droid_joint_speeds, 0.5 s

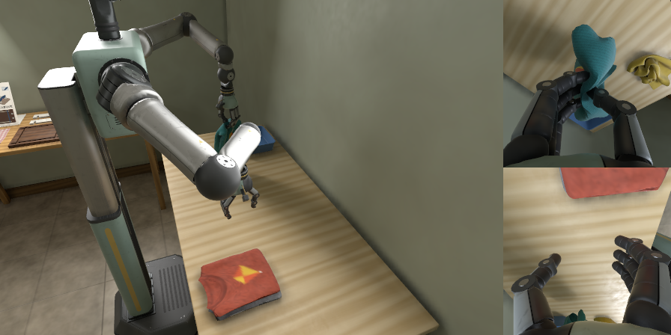R joints 54 61 -77 124 -83 -25 -30, 364 -274 176, 1 0 -100, -100 0 -1, 82, tips 0 -51 145, 23 49 146, 0 49 146, -23 49 147. L joints 103 40 -114 117 -71 2 118, 461 187 285, 0 -1 -100, -68 73 -1, 2, tips 0 7 143, 23 -6 144, 0 -13 147, -23 -5 145. Torso joints 916. Base. Camera 131 -1022 897, 28 77 -57, 94 -34 0

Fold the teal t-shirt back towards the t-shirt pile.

[0.00, 0.00, 0.00, 0.00, 0.00, 0.00, 0.00, 0.35, 0.000, 0.000, 0.000, 0.000, 0.000, 0.000, 0.000, 0.000, 0.000, 0.000, 0.000, 0.000, 0.00, -0.16, 0.01, -0.13, 0.02, 0.05, -0.51, 1.00, 0.000, 0.000, 0.000, 0.000, 0.000, 0.000, 0.000, 0.000, 0.000, 0.000, 0.000, 0.000, 0.000, 0.000, 0.000, 0.000]
